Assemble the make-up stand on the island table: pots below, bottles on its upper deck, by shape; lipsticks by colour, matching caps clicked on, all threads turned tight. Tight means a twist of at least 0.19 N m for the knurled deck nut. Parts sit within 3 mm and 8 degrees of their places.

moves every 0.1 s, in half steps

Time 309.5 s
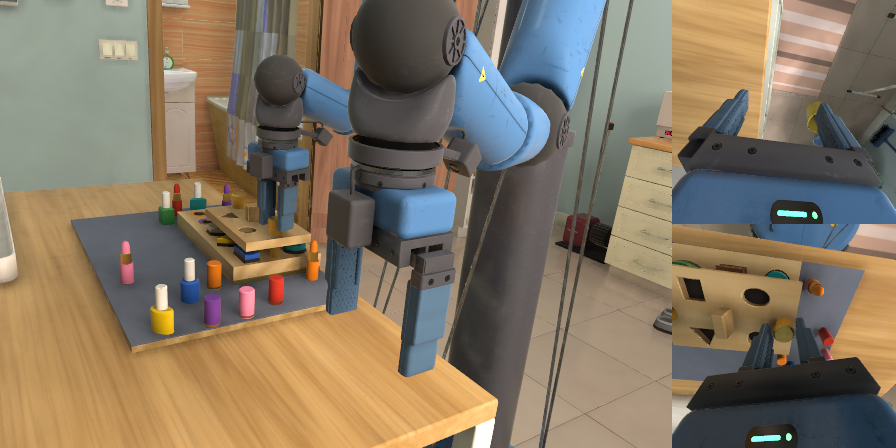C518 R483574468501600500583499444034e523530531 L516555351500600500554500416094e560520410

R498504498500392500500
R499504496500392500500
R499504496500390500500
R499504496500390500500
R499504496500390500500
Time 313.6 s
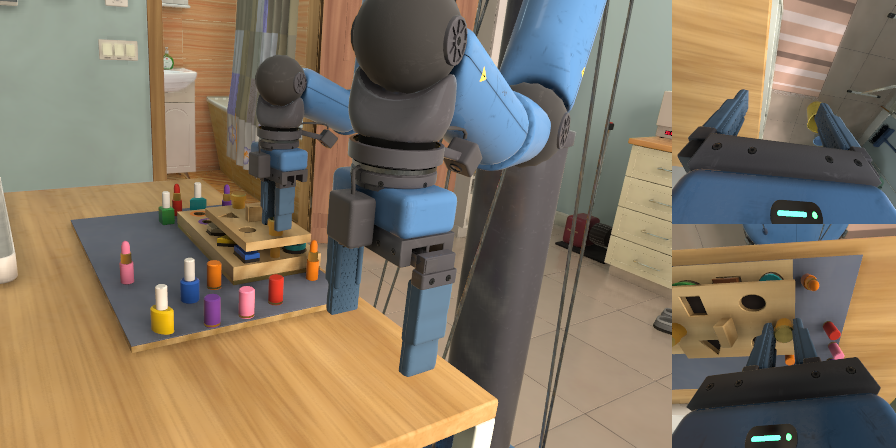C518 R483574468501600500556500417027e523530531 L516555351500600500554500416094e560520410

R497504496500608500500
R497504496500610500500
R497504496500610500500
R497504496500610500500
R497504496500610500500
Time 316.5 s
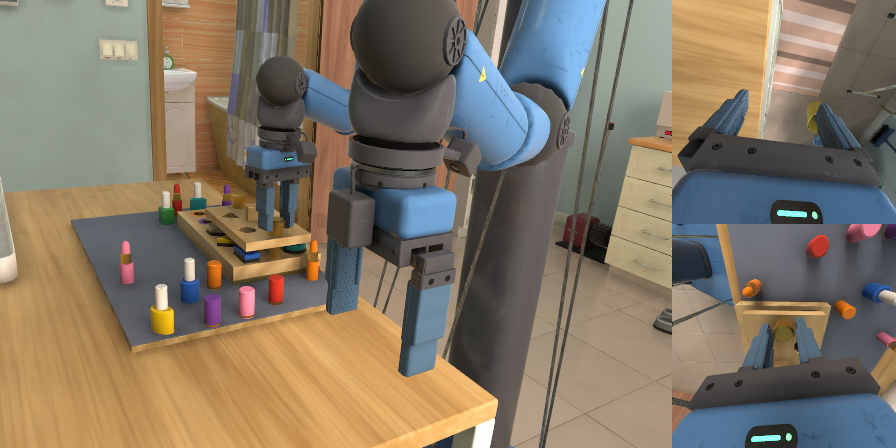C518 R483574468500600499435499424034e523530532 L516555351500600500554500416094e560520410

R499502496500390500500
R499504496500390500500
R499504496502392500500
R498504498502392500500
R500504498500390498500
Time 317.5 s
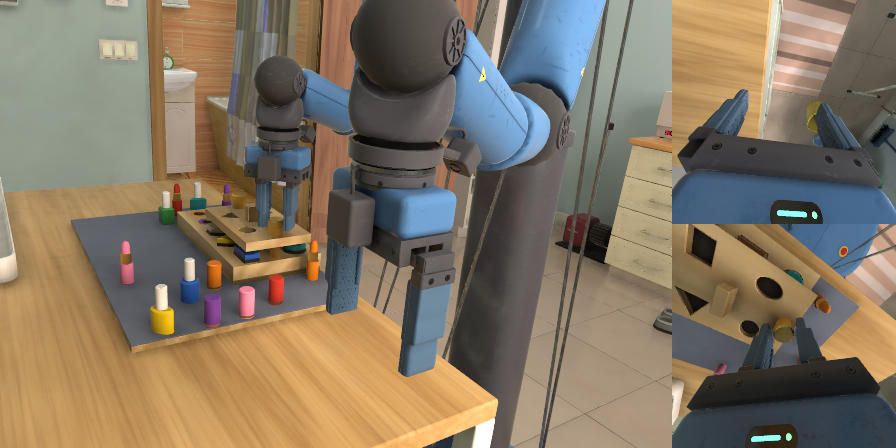C518 R483574468501600500598499482034e523530531 L516555351500600500554500416094e560520410

R498504498500392500500
R498502498500390500500
R499502496500390500500
R499504496500390500500
R499504496500390500500
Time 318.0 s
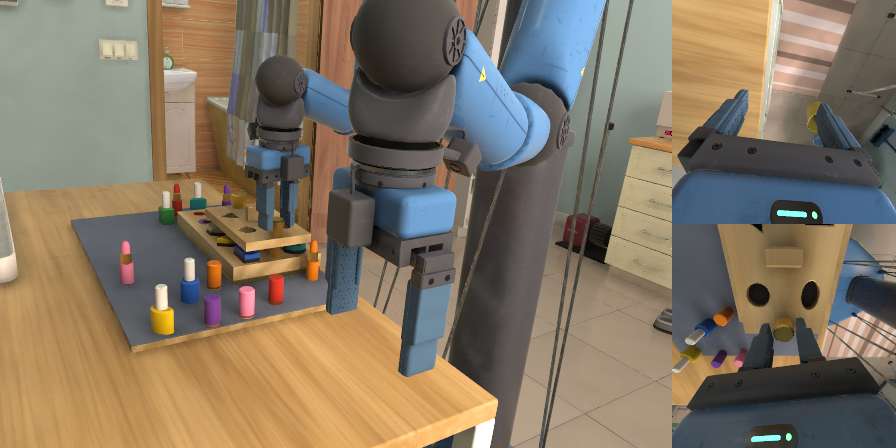C518 R483574468500600501565499576034e523530531 L516555351500600500554500416094e560520410

R498504498500390500500
R498504498500392500500
R499504496500392500500
R499504496500390500500
R499504496500390500500
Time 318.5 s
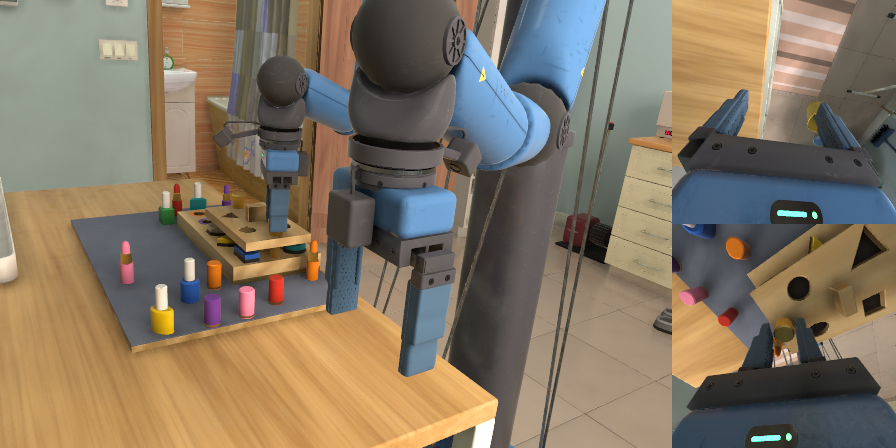C518 R483574468499600500467500594034e523530531 L516555351500600500554500416094e560520410

R499504496500398500500
R498504498500436500500
hold
hold
R500504496500500500488
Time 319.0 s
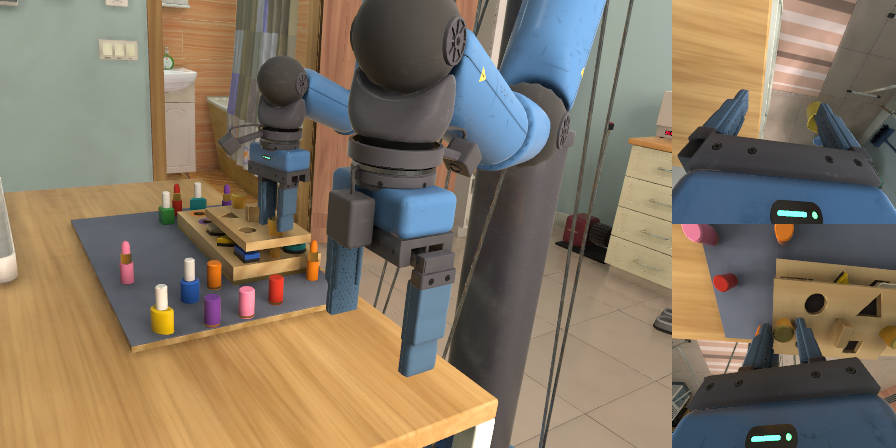C518 R483574468499600500427499568034e523530532 L516555351500600500554500416094e560520410

hold
hold
hold
hold
hold
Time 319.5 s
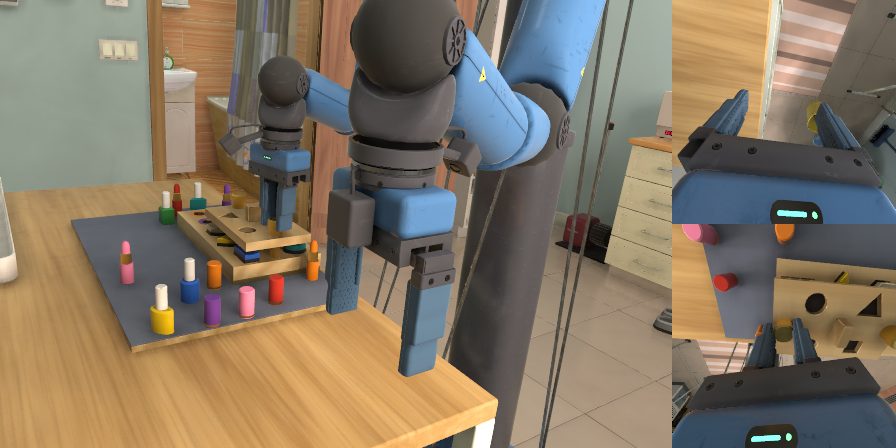C518 R483574468499600500426499568027e523530532 L516555351500600500554500416094e560520410

hold
hold
R499504496500548500500
R499504496500594500500
R499504496500608500500
R499504496500608500500
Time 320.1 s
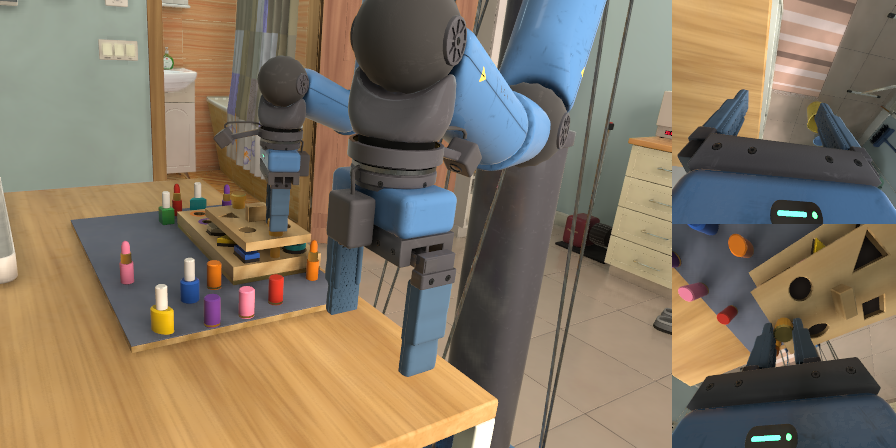C518 R483574468499600500483500599027e523530532 L516555351500600500554500416094e560520410

R498504498500608500500
R498504498500610500500
R498504498500610500500
R498504498500610500500
R498504498500610500500
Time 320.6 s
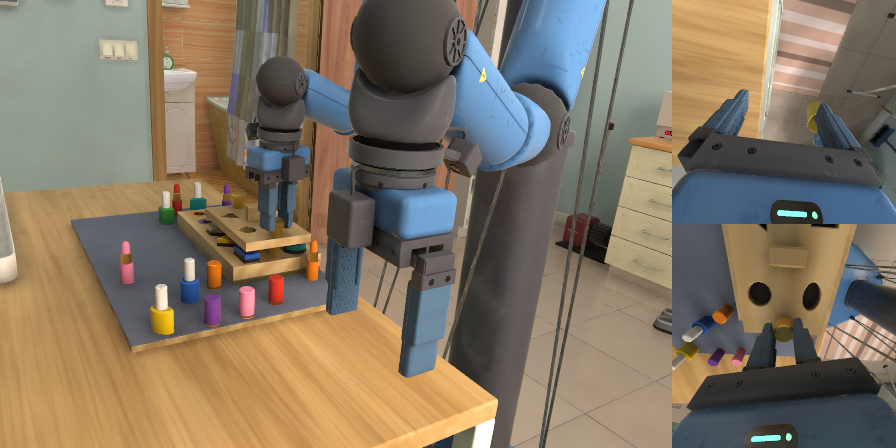C518 R483574468500600501577500564027e523530531 L516555351500600500554500416094e560520410

R498504498500610500500
R498504498500610500500
R500504498500608500500
R500504498500610500500
R500504498500610500500
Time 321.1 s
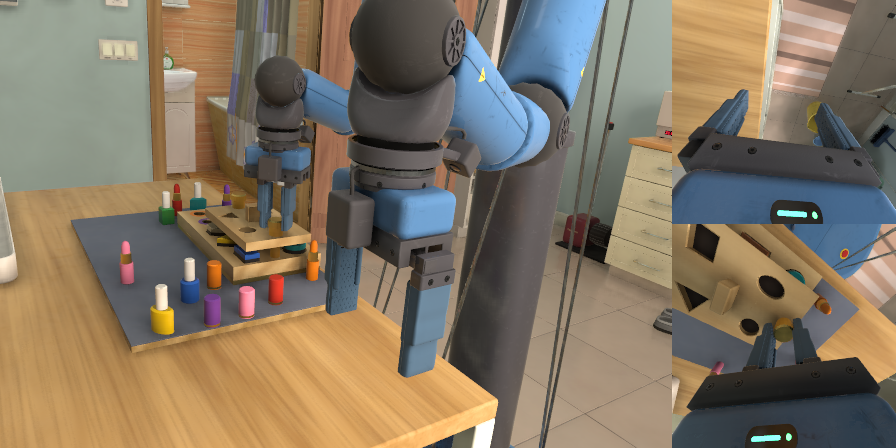C518 R483574468501600500594499465027e523530531 L516555351500600500554500416094e560520410

R500504498500610500500
R500504498500610500500
R500504498500608500500
R500504498500608500500
R500504496500610500500
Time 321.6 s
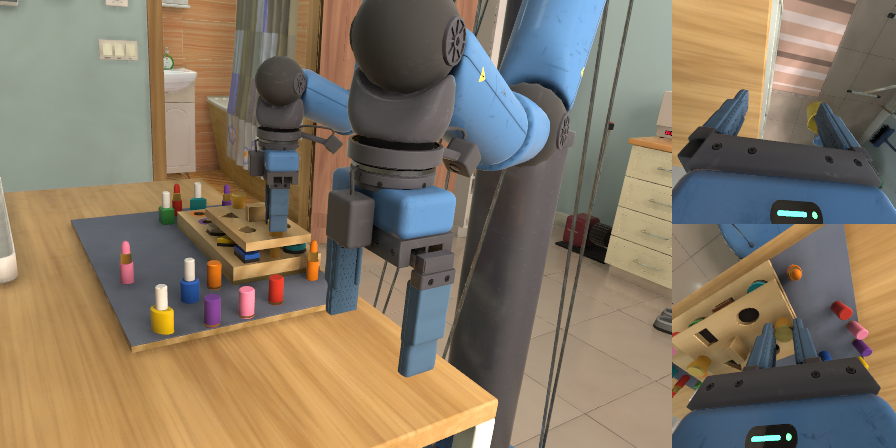C518 R483574468500600499517499401027e523530532 L516555351500600500554500416094e560520410

R500504496500610500500
R500504496500608500500
R500504496500610500500
R500504496500610500500
R500504496500610500500
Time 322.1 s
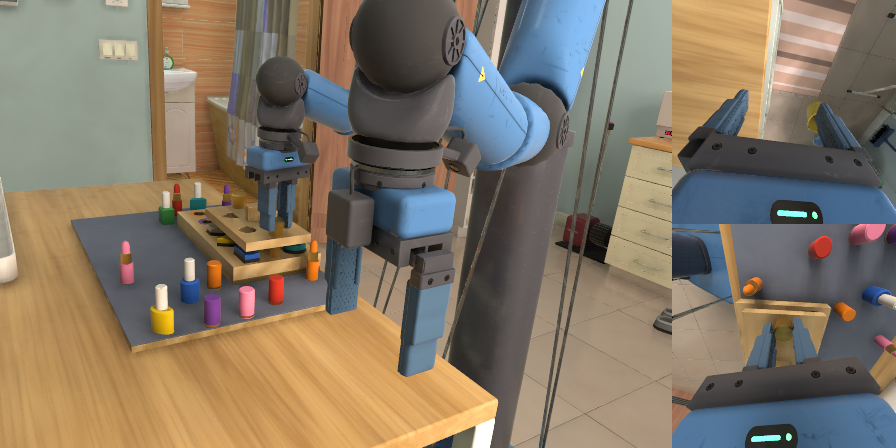C518 R483574468500600499423499436027e523530532 L516555351500600500554500416094e560520410

R500504496500610500500
R499504496500608500500
R499504496500608500500
R499504496500602500510
R499504496500564500507
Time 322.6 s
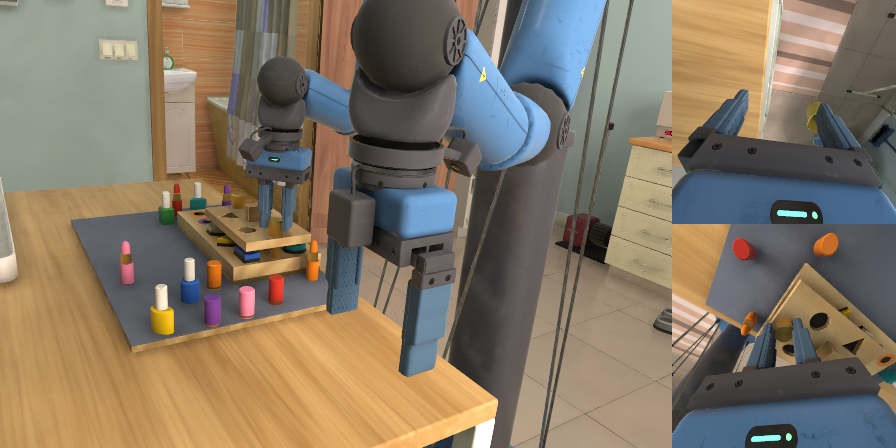C518 R483574468499600500404499527027e523530532 L516555351500600500554500416094e560520410

R499504496500522500500
hold
hold
hold
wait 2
R499504496500454500500
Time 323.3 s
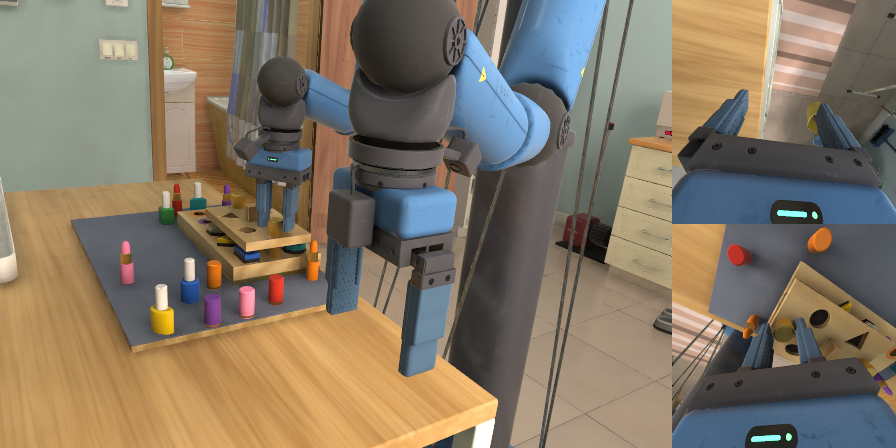C518 R483574468499600499405499531034e523530532 L516555351500600500554500416094e560520410

R499504496500408500500
R500502496500392500500
R500502496500390500500
R498504498500390500500
R498504498500392500500
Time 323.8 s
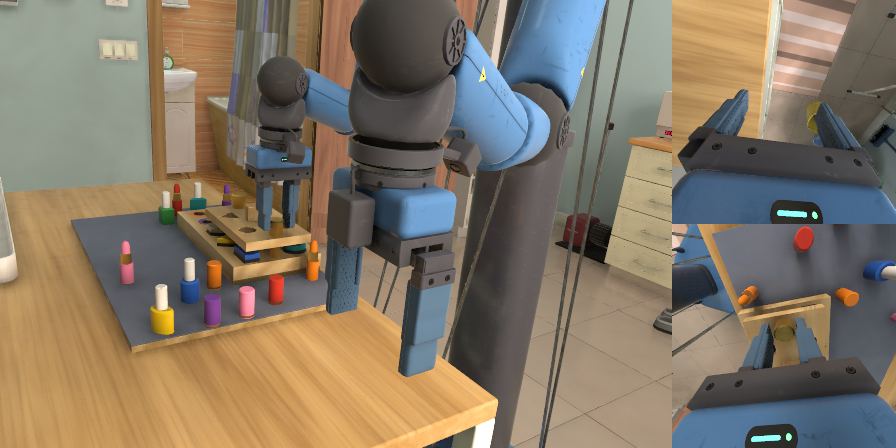C518 R483574468500600499421499439034e523530532 L516555351500600500554500416094e560520410

R500504496502392498500
R500504496502390500500
R499504496500390500500
R499504496500390498500
R499504496500390498500
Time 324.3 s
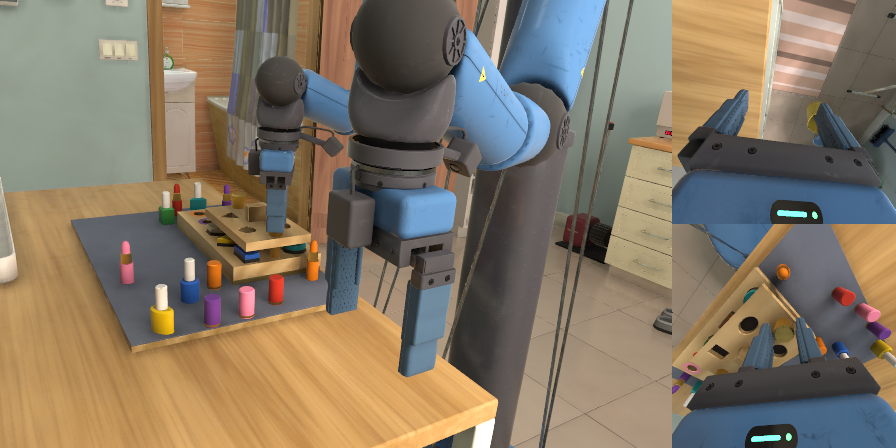C518 R483574468501600499513499401034e523530531 L516555351500600500554500416094e560520410

R498504498500390500500
R498504498500392500500
R500504496500392500500
R500504496500390500500
R498504498500390500500
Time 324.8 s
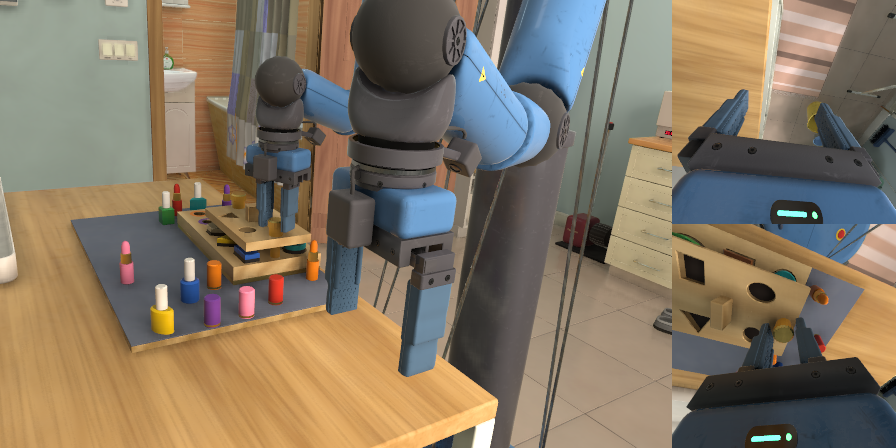C518 R483574468501600500592499461034e523530531 L516555351500600500554500416094e560520410

R498504498500390500500
R499504496500390500500
R499502496500390500500
R499502496500392500500
R499504496500392500500
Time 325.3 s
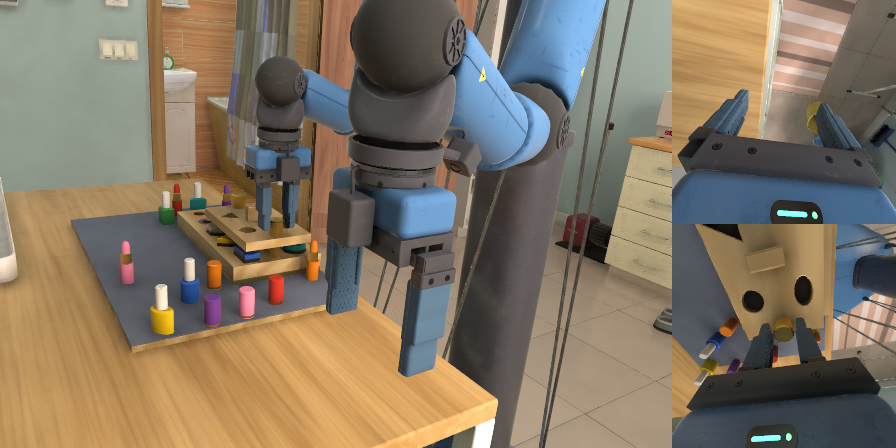C518 R483574468500600500580499560034e523530531 L516555351500600500554500416094e560520410

R499504496500390500500
R498504498500390500500
R498504498500392502500
R499504496500392502500
R499504496500390500500
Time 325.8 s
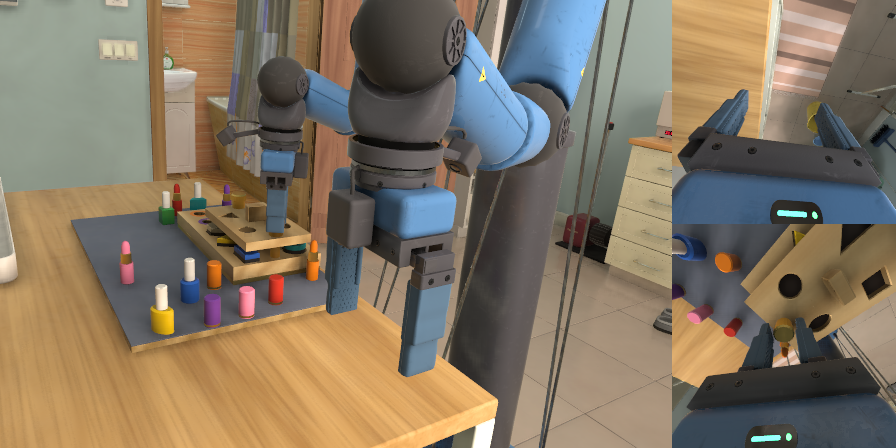C518 R483574468499600500488500599034e523530532 L516555351500600500554500416094e560520410

R499504496500390500500
R498504498500398500500
R498504498502436500500
hold
hold
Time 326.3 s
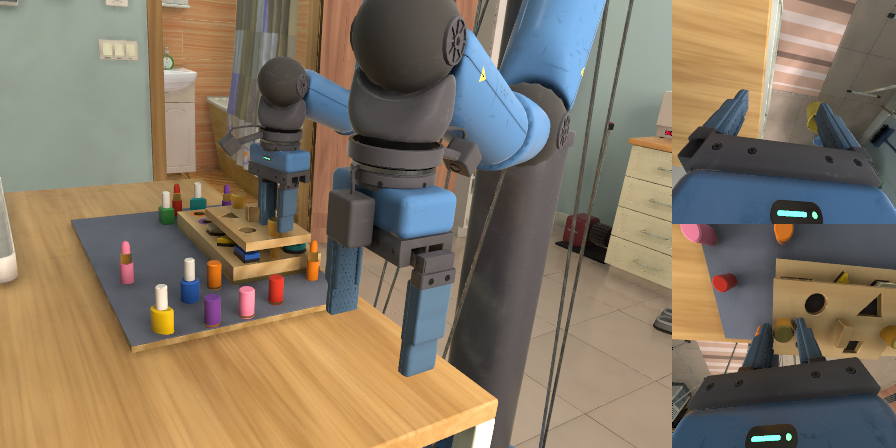C518 R483574468499600500427499568034e523530532 L516555351500600500554500416094e560520410

R499504496500500500488
hold
hold
hold
hold
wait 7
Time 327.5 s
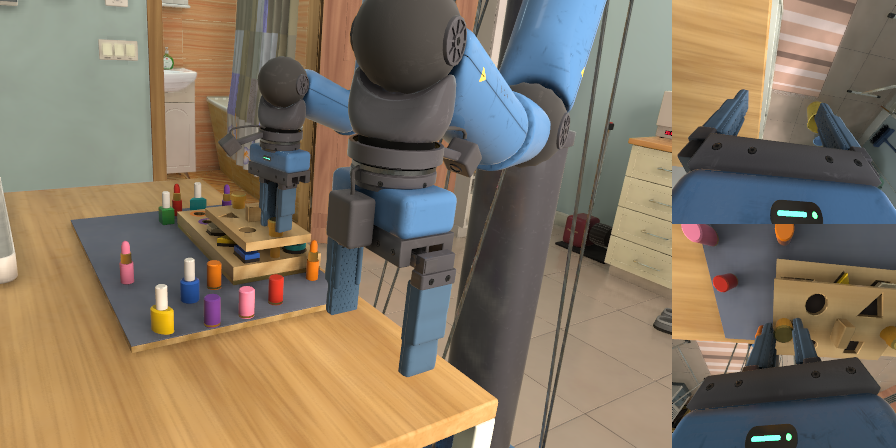C518 R483574468499600500427499568027e523530532 L516555351500600500554500416094e560520410

R498504498500546500500
R498504498500592500500
R498504498500606500500
R498504498500606500500
R498504498500606500500
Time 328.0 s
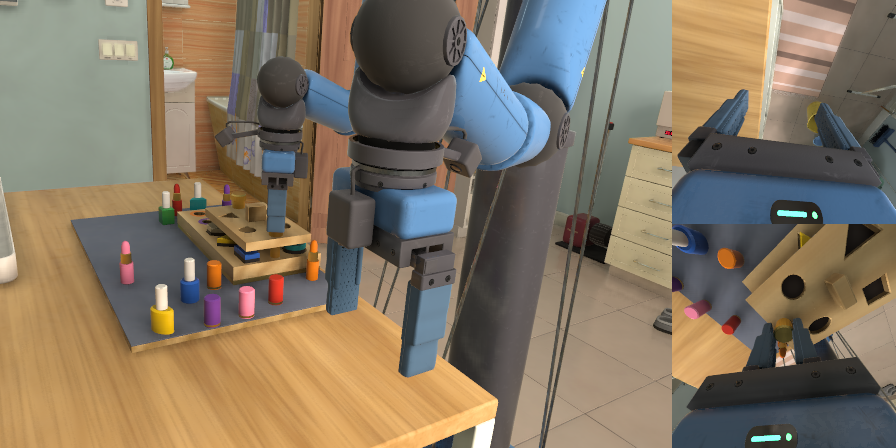C518 R483574468499600501502499600027e523530531 L516555351500600500554500416094e560520410

R498504498500606500500
R498502498500606500500
R498502498500606500500
R498502498500608500500
R498502498500608500500
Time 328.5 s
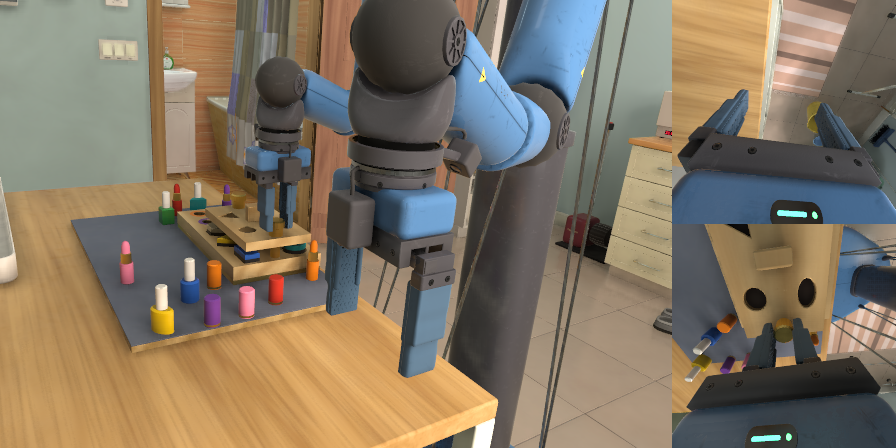C518 R483574468500600501586499550027e523530531 L516555351500600500554500416094e560520410

R498502498500606500500
R498502498500606500500
R498502498500606500500
R498502498500606500500
R498502498500608500500
